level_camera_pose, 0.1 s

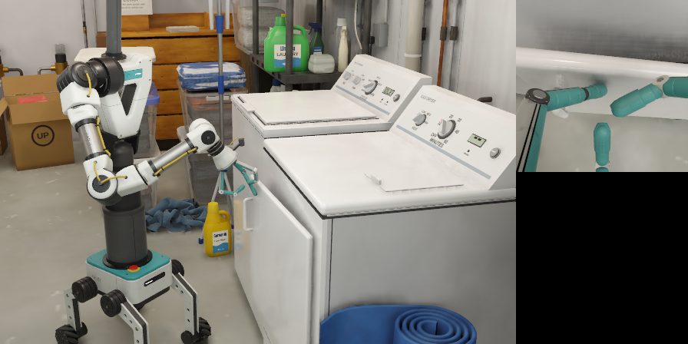R -14 751 2004, 59 80 13, -6 20 -98, 8, tips 0 0 200, 14 8 146, -13 8 146. Base. Camera 1515, 0 32 95, 100 0 0
R496688751559580513494520402008t500500500i500500500m500500500 B500500500

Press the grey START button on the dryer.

R501688753560579513494520402009m500500501
